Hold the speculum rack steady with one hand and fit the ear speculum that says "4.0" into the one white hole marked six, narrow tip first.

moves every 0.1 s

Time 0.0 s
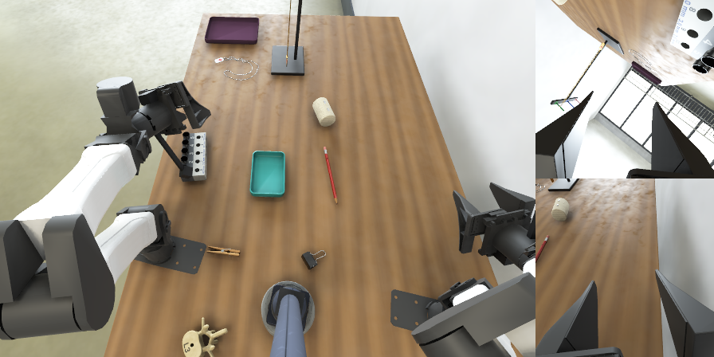C558 R606632324493547588596478519075 L459633379540534585414547522075

R500500500500500500465
R496500502499497497500 L500500500499500501500
R489500504496494493500 L499501501496500501500
R480500508493488486500 L498501502493500503500
R472501511490483479500 L497503502489500505500
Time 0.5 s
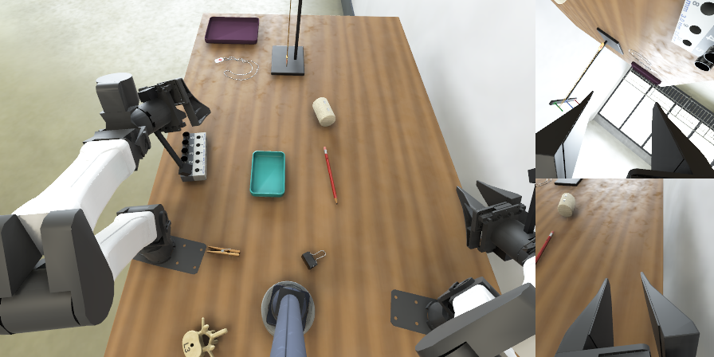C558 R602630326489549587592471528040 L459632380540536584414547521075

R465504514488478473500 L496506501485500506500
R461506516487474468500 L494510500482500508500
R459507518488472465500 L493513499479500508500
R459509519490471462500 L492514498477500509500
R459510519492471461500 L492515497477500509500
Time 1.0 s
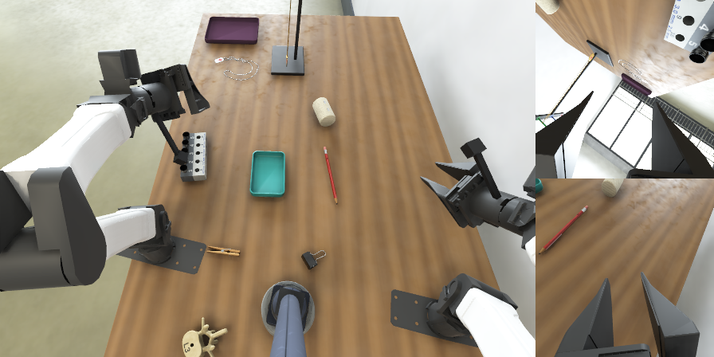C558 R583630333477563574558448563040 L457632383538553576411544514075

R460510520495470460500 L492515496477500510500
R460507522499469459500 L492515494476501510500
R459506525503468459500 L492514493476501510500
R456506527506466460500 L492512493476501510500
R454505529508465461500 L492512492477500510500
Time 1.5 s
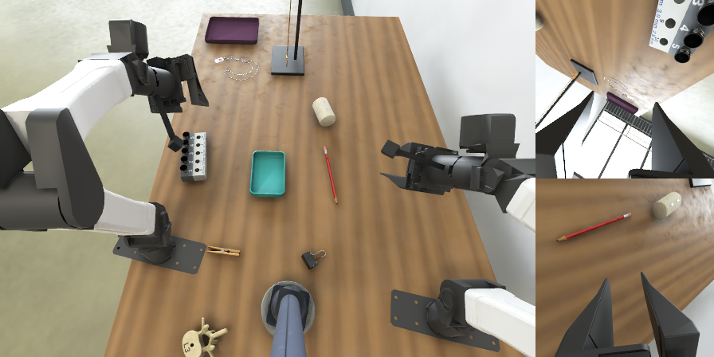C558 R562632340476575562500436577040 L456634385533573561407537505075

R452505530510463462500 L491511491477500509500
R448504530512462463500 L491510491477500509500
R444504529514460465500 L491510492476501510500
R441504528515459466500 L491509492476501510500
R438505526516458468500 L491510491476501510500
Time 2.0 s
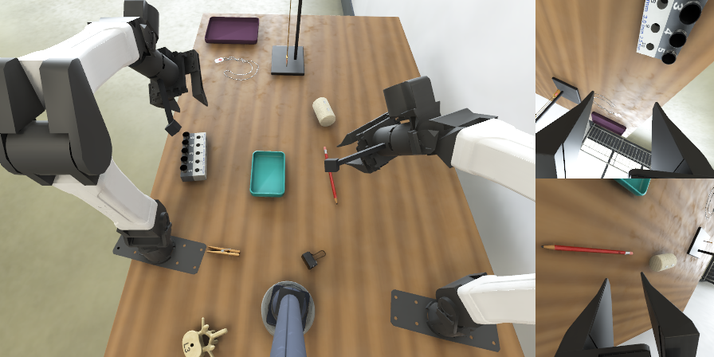C558 R538634350475577559443439555040 L454636387525587541404529497075

R434505523517457469500 L491510490477501510500
R432506520518456470500 L491510490477501510500
R430506517519455471500 L491509490477501509500
R429507515519455472500 L491509491477501509500
R428509512520454473500 L491509490477501509500
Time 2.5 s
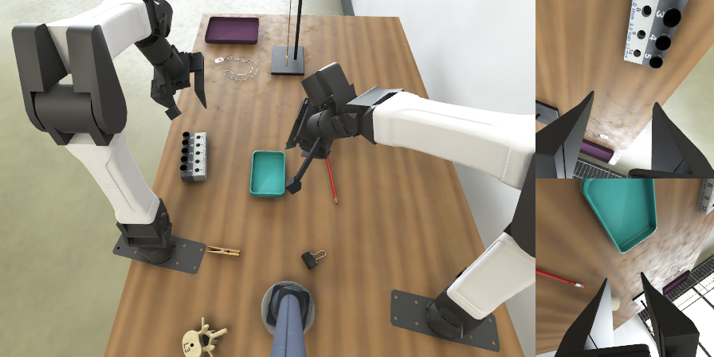C558 R509635357467573559410456505040 L452639388517597519402519492075

R426511510521454475500 L491510489477502509500
R423512507522453477500 L491512489477502510500
R424511504522454480500 L491512490478502509500
R427509501521457483500 L491512491479501509500
R436508499519461486500 L491511492482501508500
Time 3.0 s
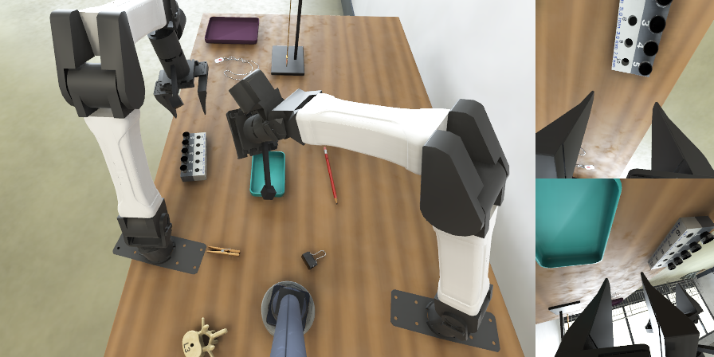C558 R480639358453569555415482450040 L450643388508600496401508490075

R445507497517466488500 L492510492484501507500
R458507496514472491500 L494508493487501506500
R468506495511478493500 L496506494490501504500
R479504496507485495500 L497504495493500503500
L497502495495500502500
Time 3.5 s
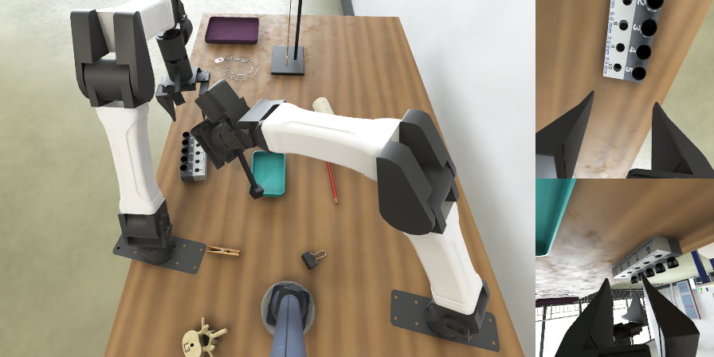C558 R465641357444566550432498426040 L449646387503599483400502490075

hold
hold
L499500498
R500503499500498499500
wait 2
L500506499497499502500
